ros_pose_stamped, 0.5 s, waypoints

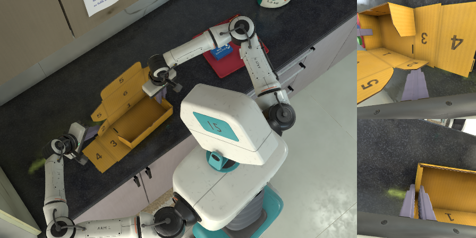R 458 -99 51, 1 0 -100, 1 100 0, 9. L 538 160 41, 14 -69 -71, -15 70 -70, 0. Base. Camera -130 371 1619, 28 -27 -92, -70 -71 0
right_pose: {position: {x: 0.4584, y: -0.0993, z: 0.0505}, orientation: {x: 0.004, y: 1.000, z: 0.002, w: 0.004}}
right_gripper: {position: 0.0086}
left_pose: {position: {x: 0.5380, y: 0.1598, z: 0.0411}, orientation: {x: -0.096, y: 0.921, z: -0.377, w: 0.034}}
left_gripper: {position: 0.0000}
base: {forward: 0.0000, left: 0.0000, turn_left: 0.000}

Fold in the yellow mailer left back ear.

right_pose: {position: {x: 0.4579, y: -0.1006, z: 0.0428}, orientation: {x: 0.005, y: 1.000, z: 0.000, w: 0.000}}
right_gripper: {position: 0.0000}
left_pose: {position: {x: 0.4883, y: 0.1177, z: 0.0403}, orientation: {x: -0.093, y: 0.910, z: -0.387, w: 0.112}}
left_gripper: {position: 0.0021}
base: {forward: 0.0001, left: 0.0001, turn_left: 0.000}
